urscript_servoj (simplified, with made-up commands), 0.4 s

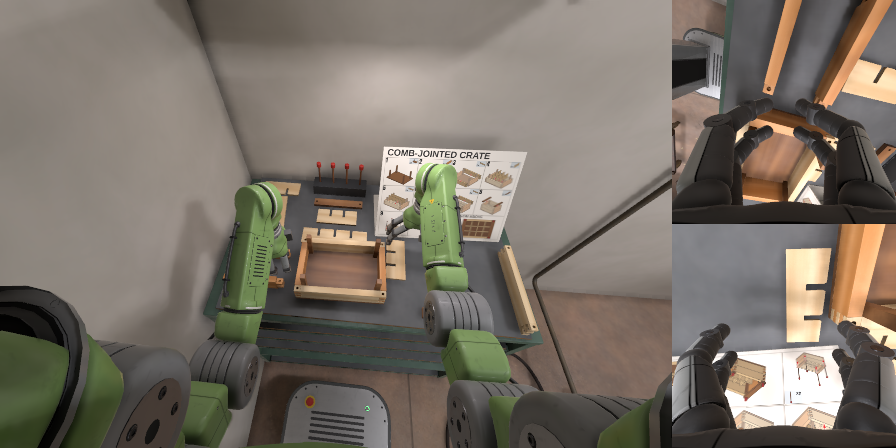R joints -2 10 42 52 132 131 45, 571 -181 95, 0 0 -100, 2 100 0, 121, tips 18 -68 147, 18 68 147, -18 68 147, -18 -68 147. L joints 0 -25 64 75 119 149 -44, 442 197 127, 1 0 -100, 95 30 1, 24, tips 19 20 147, 18 -20 147, -18 -21 146, -18 20 146. Torso joints 842. Base. Head 6 54. Camera 106 7 799, 58 6 -81, 10 -100 0
right: servoj([-0.0326, 0.1767, 0.7357, 0.9027, 2.3112, 2.2881, 0.7872])
right: rq_move(11)
right: set_thumb([0.018, -0.068, 0.147])
right: set_index([0.018, 0.068, 0.147])
right: set_middle([-0.018, 0.068, 0.147])
right: set_ring([-0.018, -0.068, 0.147])
left: servoj([-0.0005, -0.4353, 1.1189, 1.3048, 2.0734, 2.6087, -0.7625])
left: rq_move(207)
left: set_thumb([0.019, 0.020, 0.147])
left: set_index([0.018, -0.020, 0.147])
left: set_middle([-0.018, -0.021, 0.146])
left: set_ring([-0.018, 0.020, 0.146])
set_torso([0.842])
set_base([0.000, 0.000, 0.0000])
set_head([0.0980, 0.9501])

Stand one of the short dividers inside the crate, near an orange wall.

right: servoj([-0.0361, 0.1873, 0.7048, 0.9033, 2.3328, 2.2552, 0.8119])
left: rq_move(206)
left: set_ring([-0.018, 0.019, 0.145])
